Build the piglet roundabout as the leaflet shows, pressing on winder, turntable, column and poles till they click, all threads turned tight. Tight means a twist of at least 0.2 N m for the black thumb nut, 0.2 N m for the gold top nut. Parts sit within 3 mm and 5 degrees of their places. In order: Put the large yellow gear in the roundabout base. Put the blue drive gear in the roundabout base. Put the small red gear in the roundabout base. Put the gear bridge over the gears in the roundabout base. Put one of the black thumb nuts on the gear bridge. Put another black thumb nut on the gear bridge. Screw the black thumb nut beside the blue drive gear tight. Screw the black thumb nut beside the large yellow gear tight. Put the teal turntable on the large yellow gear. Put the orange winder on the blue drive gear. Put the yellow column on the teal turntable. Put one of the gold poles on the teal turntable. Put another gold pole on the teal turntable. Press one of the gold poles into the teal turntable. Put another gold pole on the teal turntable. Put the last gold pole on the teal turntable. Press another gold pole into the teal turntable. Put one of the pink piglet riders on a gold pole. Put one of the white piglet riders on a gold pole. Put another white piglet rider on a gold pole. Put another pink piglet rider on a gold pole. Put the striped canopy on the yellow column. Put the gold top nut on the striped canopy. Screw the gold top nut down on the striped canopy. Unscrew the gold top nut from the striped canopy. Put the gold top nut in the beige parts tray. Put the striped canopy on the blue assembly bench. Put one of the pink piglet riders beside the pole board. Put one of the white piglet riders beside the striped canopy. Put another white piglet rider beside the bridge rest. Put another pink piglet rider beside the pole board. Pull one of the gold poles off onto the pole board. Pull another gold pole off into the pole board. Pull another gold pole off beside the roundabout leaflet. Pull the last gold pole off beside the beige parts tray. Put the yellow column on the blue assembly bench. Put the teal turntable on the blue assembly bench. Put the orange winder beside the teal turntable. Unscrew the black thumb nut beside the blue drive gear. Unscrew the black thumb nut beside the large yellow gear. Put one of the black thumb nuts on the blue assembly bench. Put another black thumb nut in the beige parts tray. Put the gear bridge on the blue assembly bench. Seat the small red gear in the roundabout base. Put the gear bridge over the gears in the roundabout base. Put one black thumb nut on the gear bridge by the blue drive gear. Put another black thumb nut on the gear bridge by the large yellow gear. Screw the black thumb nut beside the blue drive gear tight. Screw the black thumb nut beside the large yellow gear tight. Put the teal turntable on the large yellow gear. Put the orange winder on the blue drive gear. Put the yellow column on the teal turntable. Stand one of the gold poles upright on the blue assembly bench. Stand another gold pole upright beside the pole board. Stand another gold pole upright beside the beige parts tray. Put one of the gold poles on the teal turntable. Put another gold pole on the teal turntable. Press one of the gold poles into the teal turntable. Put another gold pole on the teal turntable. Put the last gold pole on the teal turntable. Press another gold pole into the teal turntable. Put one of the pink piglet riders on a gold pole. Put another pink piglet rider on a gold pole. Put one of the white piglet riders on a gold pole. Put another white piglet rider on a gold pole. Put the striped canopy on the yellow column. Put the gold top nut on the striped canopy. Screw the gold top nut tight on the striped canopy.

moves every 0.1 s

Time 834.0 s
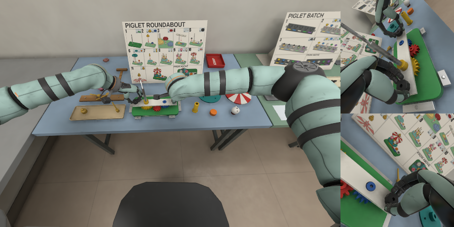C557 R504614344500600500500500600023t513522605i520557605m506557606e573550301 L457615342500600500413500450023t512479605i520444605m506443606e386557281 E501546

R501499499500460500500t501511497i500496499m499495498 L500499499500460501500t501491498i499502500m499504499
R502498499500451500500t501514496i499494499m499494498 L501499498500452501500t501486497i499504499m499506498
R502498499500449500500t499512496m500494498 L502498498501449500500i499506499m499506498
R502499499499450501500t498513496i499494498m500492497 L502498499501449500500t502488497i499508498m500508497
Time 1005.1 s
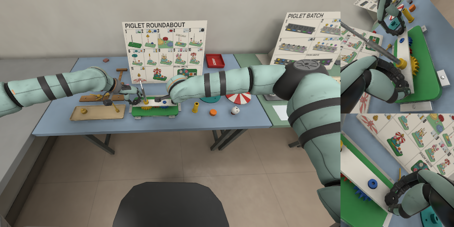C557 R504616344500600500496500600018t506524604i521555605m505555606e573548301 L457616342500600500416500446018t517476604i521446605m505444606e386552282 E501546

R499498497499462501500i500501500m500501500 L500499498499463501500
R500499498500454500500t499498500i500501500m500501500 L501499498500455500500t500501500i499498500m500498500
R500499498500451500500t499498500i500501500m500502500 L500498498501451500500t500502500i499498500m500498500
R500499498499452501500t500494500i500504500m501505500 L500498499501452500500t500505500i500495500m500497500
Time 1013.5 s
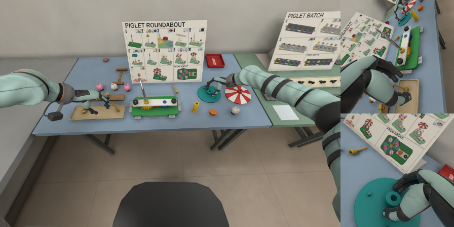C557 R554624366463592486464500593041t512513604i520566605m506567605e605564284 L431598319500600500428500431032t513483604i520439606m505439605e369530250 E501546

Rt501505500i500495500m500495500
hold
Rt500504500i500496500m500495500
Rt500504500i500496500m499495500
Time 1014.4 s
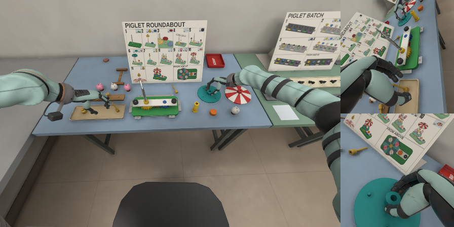C557 R554624366463592486464500593024t513520604i520557605m506558605e605564285 L431598319500600500428500431032t513483604i520439606m505439605e369530250 E501546

Rt500508498i499497499m499497499
Rt501514496i499494498m499494498
R501496499t501516495i499493498m499493497
R501485499i499492498m500492498
R497472498
R485464495t501509498i499494499m500494498
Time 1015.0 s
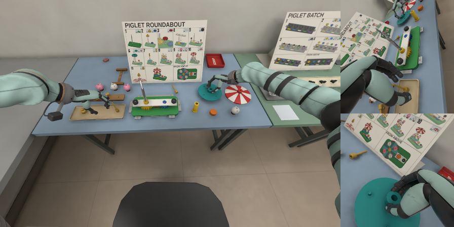C557 R554618365463592486464500593022t513522604i520556605m505557605e606560284 L431598319500600500428500431032t513483604i520439606m505439605e369530250 E501546

R471463491500498500500t501511498m500493498e498475506
R462466489500497500500t501513497i499493498m500493497
R456470488500497500500t501515496m500492497
R455472487500497500500i499493498
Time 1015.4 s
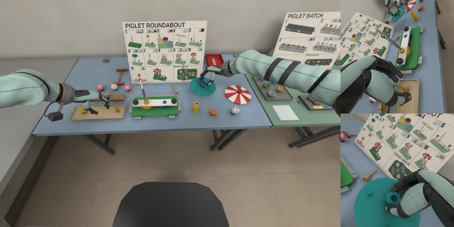C557 R538604362464592485461500592022t513522604i520555605m505557605e605550287 L431599319500600500428500431032t513483604i520439606m505439605e369530250 E501546

R455472487500497501500
R455472486500496501500
R455472486500496500500
R454472487500497500500e476482514
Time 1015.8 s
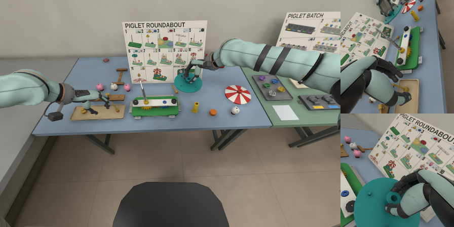C557 R518593356465592483456500590022t513522604i520555605m505556605e598542292 L431598319500600500428500431032t513483604i520439606m505439605e369530250 E501546

R454472487500497501500e474481513
R455472487500497501500
R456471486500497501500
R455473486500497501500
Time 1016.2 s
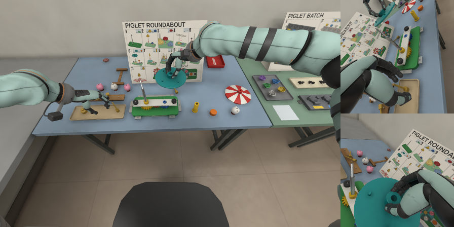C557 R498581351465592481452500588022t513522604i520555605m505556605e586534297 L431598319500600500428500431032t513483604i520439606m505439605e370530250 E501546

R453476486500497500500
R452482486500497500500
R453488486500497501500
R464498488500498501500
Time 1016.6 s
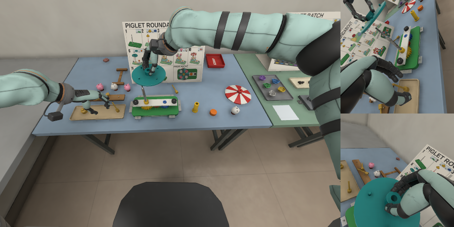C557 R476573345466592479448500586022t513522604i520555605m505556605e570529301 L431598319500600500428500431032t513483604i520439606m505439605e370530250 E501546

R477505492
R490504496501499500500
hold
hold
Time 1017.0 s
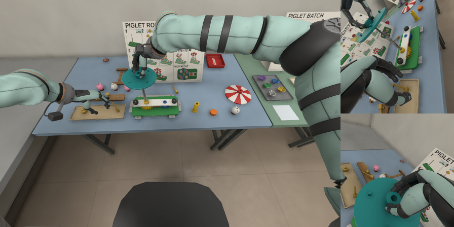C557 R470575343466592479447500585022t513522604i520555605m505556605e565530302 L431598319500600500428500431032t513483604i520439606m505439605e370530250 E501546

hold
hold
hold
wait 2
R502498498
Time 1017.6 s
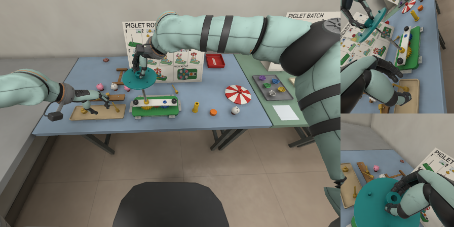C557 R470575343466592479447500585022t513522604i520555605m505556605e565530302 L431598319500600500428500431032t513483604i520439606m505439605e370530250 E501546

hold
hold
hold
R501503498501500499500
R501508497501499498500e497500500
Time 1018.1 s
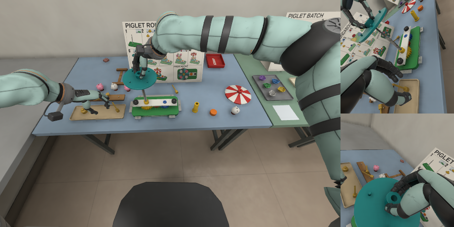C557 R470576343467592480447499585022t513522604i520555605m505556605e565530302 L431598319500600500428500431032t513483604i520439606m505439605e370530250 E501546

R500513497501499498500e495503501
R500516498
R501520498
R502521498
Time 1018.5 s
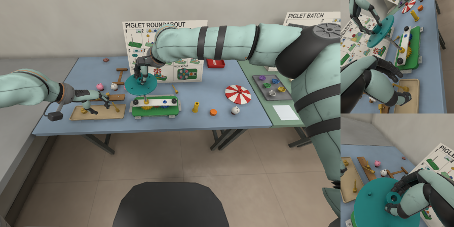C557 R470584343469593480446500584022t513522604i520555605m505556605e564533302 L431598319500600500428500431032t513483604i520439606m505439605e370530250 E501546

R502513499
R501503499t500515496
hold
hold
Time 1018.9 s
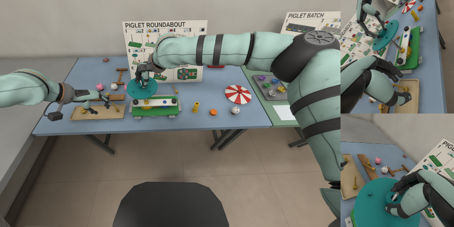C557 R470588343469593480446500584022t512522604i520555605m505557605e564535302 L431598319500600500428500431032t513483604i520439606m505439605e370530250 E501546

R501500498
R501501499
R501502499
R501503498
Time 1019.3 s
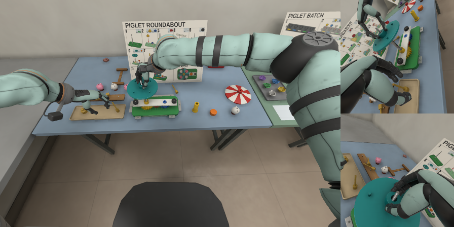C557 R470589343469593480446500584022t512522604i520555605m505557605e564536303 L431598319500600500428500431032t513483604i520439606m505439605e370530250 E501546

R501504498
R501503499
R501501499
hold
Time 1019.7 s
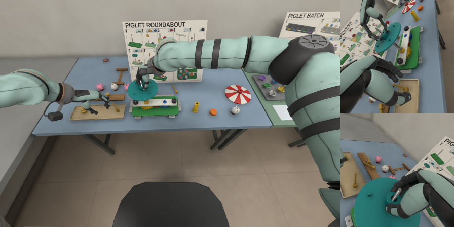C557 R470591343469593480446500584022t512522604i520555605m505557605e564537303 L431598319500600500428500431032t513483604i520439606m505439605e370530250 E501546

hold
hold
R501509498
R501521498500501500500
R501526499
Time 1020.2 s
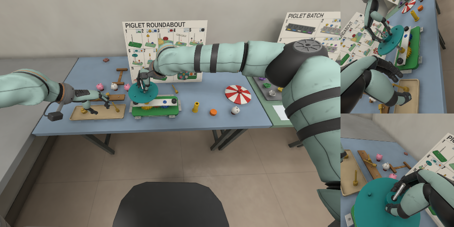C557 R470596343469593480447500585022t512522604i520555605m505557605e564540303 L431598319500600500428500431032t513483604i520439606m505439605e370530250 E501546

R501527499
R501525499501501500500
R501522498
R502516498
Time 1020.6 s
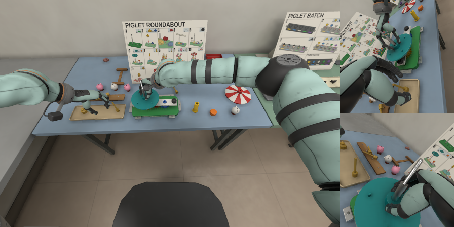C557 R470608343469593481448500585022t512522604i520555605m505557605e562547303 L431598319500600500428500431032t513483604i520439606m505439605e370530250 E501546

R501509499
R501503499
hold
hold
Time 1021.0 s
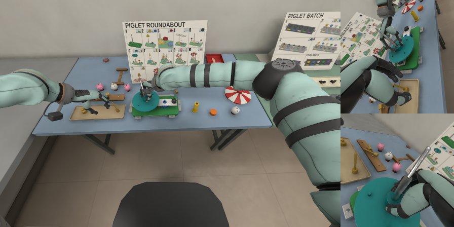C557 R470610343469593481448499585022t512522604i520555605m505557605e562549303 L431598319500600500428500431032t513483604i520439606m505439605e370530250 E501546

Rt502518494i499492498m499491497
R501500498t502522492i499490497m499489496
R501502498t502523492
R501505499t502523492i499489497m500488496
R501508499
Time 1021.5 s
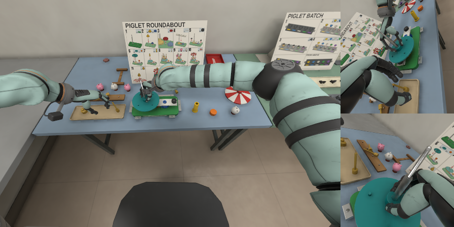C557 R470610343468593482448499585021t512522604i520555605m505556604e562549303 L431598319500600500428500431032t513483604i520439606m505439605e370530250 E501546

R501509499
R501510498
hold
R501506498e498500500
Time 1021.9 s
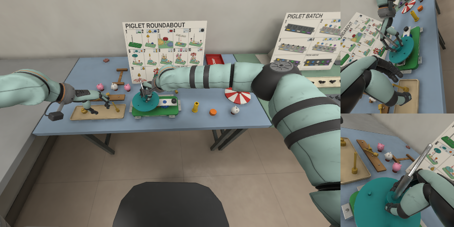C557 R470611344468593482448498585020t513522604i521554605m506556604e562550304 L431598319500600500428500431032t513483604i520439606m505439605e370530251 E501546

R501502498
R501499498
R501496498
R501495498
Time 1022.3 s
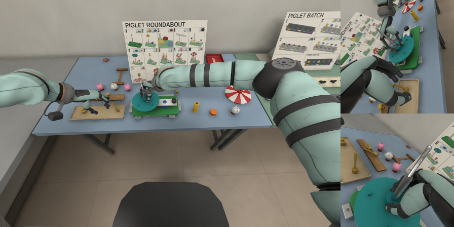C557 R470610343469593481448499585021t513522604i521555605m506557605e562548303 L431598319500600500428500431032t513483604i520439606m505439605e370530250 E501546

R501494498
hold
R501498498
R501500499
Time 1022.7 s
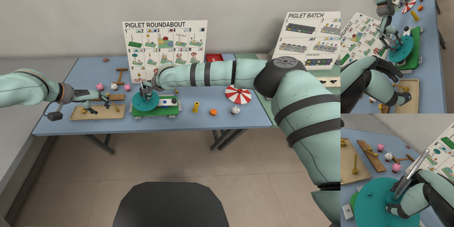C557 R470609343469593481448499585021t512522604i521555605m506557605e562548303 L431598319500600500428500431032t513483604i520439606m505439605e370530250 E501546

R501501499
R501501499t503523492
R501500499
R501499498
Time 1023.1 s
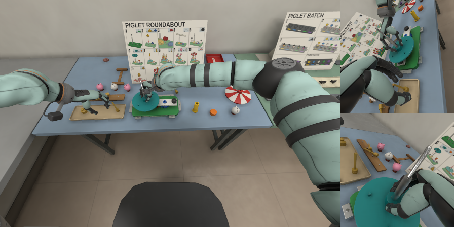C557 R470610343469593481448499585021t513522604i521555605m506557605e562548303 L431598319500600500428500431032t513483604i520439606m505439605e370530250 E501546

hold
hold
Rt502518495i498492498m499490497
Rt501506499i499497499m500497499
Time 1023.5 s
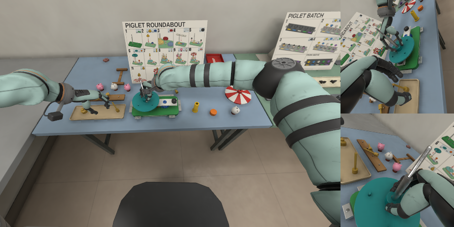C557 R470610343469593481448499585021t513522604i521555605m505557605e562548303 L431598319500600500428500431032t513483604i520439606m505439605e370530250 E501546

R501498499t500499500i500501500m500501500
R502495499t500499500
R505485501t500499500i500502500m500502500
R511475503t500498500i500502500m500502500
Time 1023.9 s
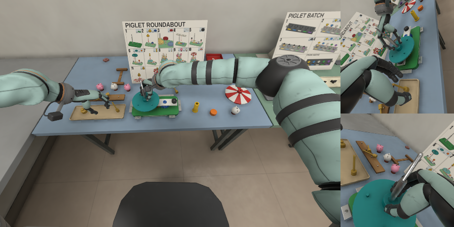C557 R471606343469593481448500585025t513520604i521557605m505559605e563547303 L431598319500600500428500431032t513483604i520439606m505439605e370530250 E501546

R526477500501500498500t500495500i500506500m500506500
R539484496502501496500t500491500i500510500m500509500
R547491493503501495500i499508500m500507500
R551496491503501495500i499505500e538486490
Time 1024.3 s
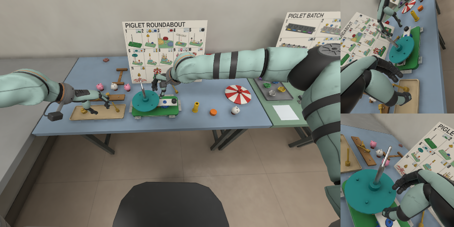C557 R489601342474595486449499586042t512512604i521566605m506567605e576540301 L431598319500600500428500431032t513483604i520439606m505439605e370530250 E501546

R552499491503501494500t500498500
R552500491503500493500
R552503490503500493500
R552505490503501494500
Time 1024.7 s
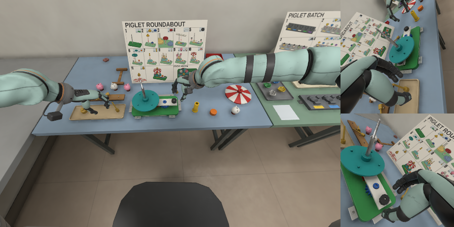C557 R511602339482598491450499587043t512511604i520567605m506567605e593535294 L431598319500600500428500431032t513483604i520439606m505439605e370530250 E501546

R552507491502501494500
R551510491502501493500
R550512491503501493500
R550513491503501494500e526499477
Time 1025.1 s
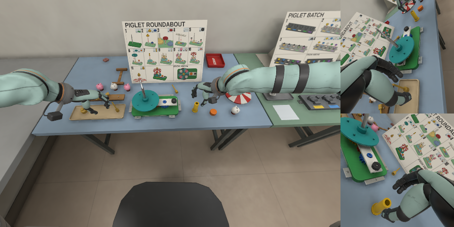C557 R534606335491600496451499587044t512511604i520567605m506567605e608535284 L431598319500600500428500431032t513483604i520439606m505439605e369530250 E501546

R549513491503501494500
R547514491503501494500
R536516494502500495500
R522516496501500497500
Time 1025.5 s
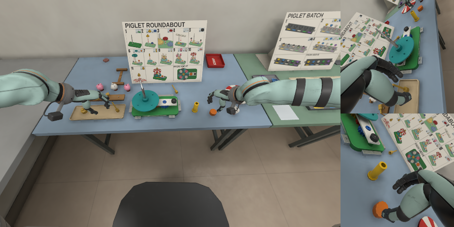C557 R552614333498600500452499588044t512511604i520567605m506567605e617536274 L431598319500600500428500431032t513483604i520439606m505439605e369530250 E501546

R510510498
R503502499500500499500
hold
hold
hold
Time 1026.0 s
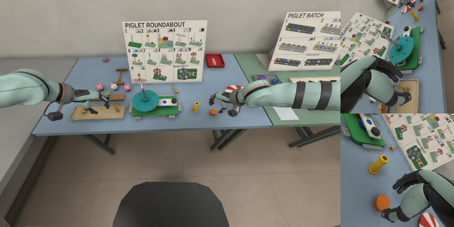C557 R553616333500600500452500588044t512511604i520567605m506567605e618537273 L431598319500600500428500431032t513483604i520439606m505439605e369530250 E501546

hold
hold
R499499499
hold
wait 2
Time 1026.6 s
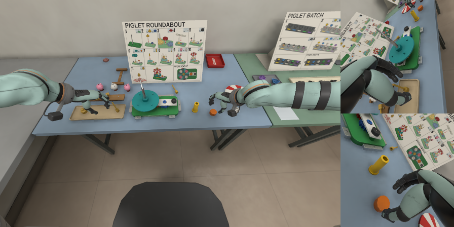C557 R553616333500600500452500588044t512511604i520567605m506567605e618537273 L431598319500600500428500431032t513483604i520439606m505439605e369530250 E501546

R500506500500501500500
R500513500
R501517499
R501517499
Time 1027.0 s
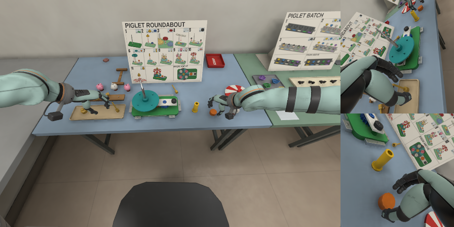C557 R553622333500600500453500588044t512511604i520567605m506567605e617541275 L431598319500600500428500431032t513483604i520439606m505439605e369530250 E501546

R500513499
R500509499
hold
hold
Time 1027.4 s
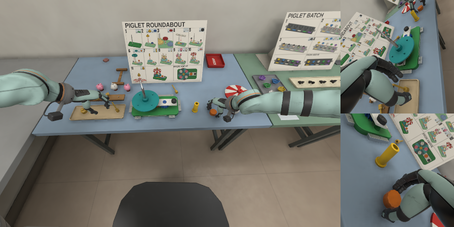C557 R553626333500600500453500588044t512511604i520567605m506567605e617544275 L431598319500600500428500431032t513483604i520439606m505439605e369530250 E501546

R500499499
hold
Rt500503500i500497500m500497500
Rt500506500i500495500m500495500
Ri500495500m500495500
Rt500505500i500495500m500495500
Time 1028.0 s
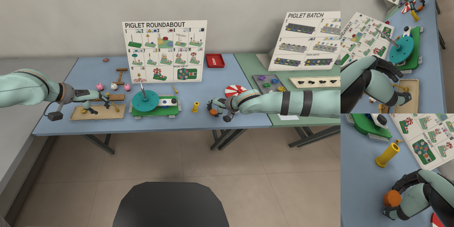C557 R553626333500600500453500588034t512516605i520562605m506563605e617544275 L431598319500600500428500431032t513483604i520439606m505439605e369530250 E501546

Rt500504500i500495500m500495500
Rt500504500i500495500m500495500
Rt500499500i500494500m500495500
Rt500504499i500498499m500498499
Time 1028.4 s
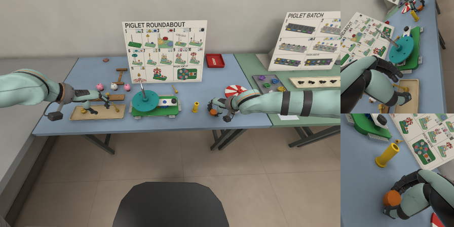C557 R553626333500600500453500588029t512516605i520558606m506558606e617544275 L431598319500600500428500431032t513483604i520439606m505439605e369530250 E501546

Rt501510498i499497499m500497498
Rt502516497i499496499m500496498
R500496499i499495499
R500486499t501514497i499493498m500493498
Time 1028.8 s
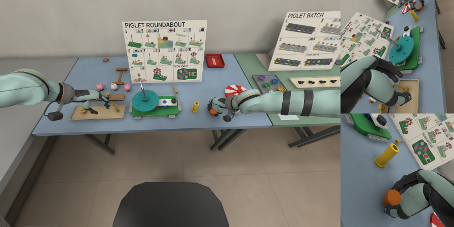C557 R553625333500600500453500588027t513519604i520559606m506559605e617544275 L431598319500600500428500431032t513483604i520439606m505439605e369530250 E501546

R498476499i499492498
R487469501500502500500e493481506
R475465503500504500500
R467467505500505500500
